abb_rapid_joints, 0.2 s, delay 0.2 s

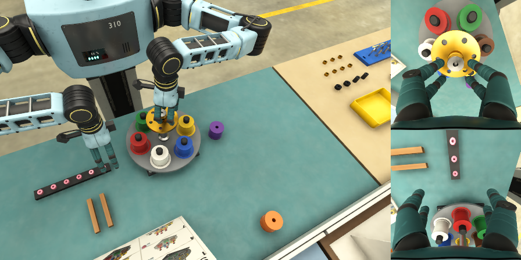R joints 93 45 -94 128 -90 87 86, 352 -114 131, 0 0 -100, -100 7 0, 112, tips 19 -64 131, 19 64 131, -19 64 131, -19 -63 132. L joints 90 40 -78 125 -83 100 -129, 351 97 198, 0 0 -100, -82 57 0, 40, tips 18 28 131, 19 -28 131, -19 -27 131, -19 28 131. Torso joints 729. Base. Camera 751 -51 783, -45 29 -84, 44 89 7
T_ROB_R: MoveAbsJ [93.2,45.4,-94.3,128.1,-89.5,86.9,86.3], vmax, fine, tool0;
T_ROB_R: g_MoveTo 111.7;
T_ROB_R: Set_thumb [18.7,-64.4,131.4];
T_ROB_R: Set_index [18.6,63.9,131.4];
T_ROB_R: Set_middle [-18.6,63.6,131.3];
T_ROB_R: Set_ring [-18.6,-63.3,131.7];
T_ROB_L: MoveAbsJ [90.3,40.5,-78.1,125.4,-83.0,99.8,-129.3], vmax, fine, tool0;
T_ROB_L: g_MoveTo 40.3;
T_ROB_L: Set_thumb [18.4,28.3,131.4];
T_ROB_L: Set_index [18.6,-28.1,131.0];
T_ROB_L: Set_middle [-18.6,-27.3,131.1];
T_ROB_L: Set_ring [-18.6,27.6,131.0];
Set_torso [729.5];
Set_base [0.0,0.0,0.0];

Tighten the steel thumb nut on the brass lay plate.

T_ROB_R: MoveAbsJ [93.4,45.4,-94.2,128.1,-89.3,87.1,86.3], vmax, fine, tool0;
T_ROB_R: Set_thumb [18.7,-64.6,131.3];
T_ROB_R: Set_index [18.6,64.0,131.3];
T_ROB_R: Set_middle [-18.6,63.7,131.2];
T_ROB_R: Set_ring [-18.6,-64.3,131.5];
T_ROB_L: MoveAbsJ [93.2,42.0,-80.1,129.1,-80.5,97.8,-67.5], vmax, fine, tool0;
T_ROB_L: g_MoveTo 40.9;
T_ROB_L: Set_thumb [18.3,28.3,131.4];
T_ROB_L: Set_index [18.6,-29.0,131.0];
T_ROB_L: Set_middle [-18.6,-27.1,130.8];
T_ROB_L: Set_ring [-18.6,27.6,131.1];
Set_torso [727.9];
